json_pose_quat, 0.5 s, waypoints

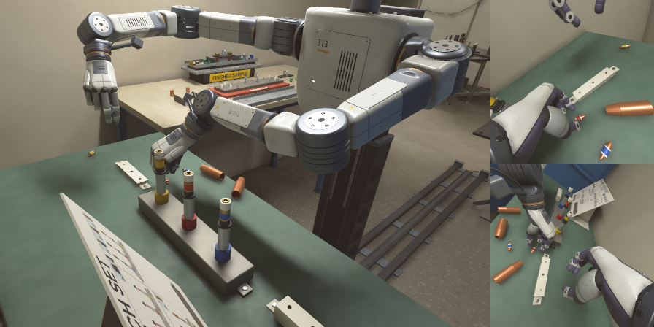R 584 -350 171, -1 0 -100, 34 94 0, 30, tips 15 24 124, 24 69 125, 6 69 125, -10 40 66, -21 39 59. L 506 -219 39, -3 -21 -98, -98 17 0, 11, tips 15 -28 124, 15 -65 125, 6 -43 74, -10 -40 66, -22 -39 60. Base. Camera 879 488 502, -60 -64 -48, -75 66 7
{"right": {"position": [0.584, -0.350, 0.171], "rotation": [0.003, -0.174, -0.985, 0.001], "gripper": 0.030, "thumb": [0.015, 0.024, 0.124], "index": [0.024, 0.069, 0.125], "middle": [0.006, 0.069, 0.125], "ring": [-0.010, 0.040, 0.066], "little": [-0.021, 0.039, 0.059]}, "left": {"position": [0.506, -0.219, 0.039], "rotation": [0.081, 0.639, -0.762, 0.070], "gripper": 0.011, "thumb": [0.015, -0.028, 0.124], "index": [0.015, -0.065, 0.125], "middle": [0.006, -0.043, 0.074], "ring": [-0.010, -0.040, 0.066], "little": [-0.022, -0.039, 0.060]}, "base": [0.000, 0.000, 0.000]}

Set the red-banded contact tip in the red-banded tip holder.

{"right": {"thumb": [0.014, 0.025, 0.124]}, "left": {"position": [0.506, -0.218, 0.015], "rotation": [0.081, 0.643, -0.758, 0.070], "thumb": [0.015, -0.029, 0.124], "middle": [0.006, -0.043, 0.075], "ring": [-0.010, -0.041, 0.067], "little": [-0.021, -0.039, 0.060]}}
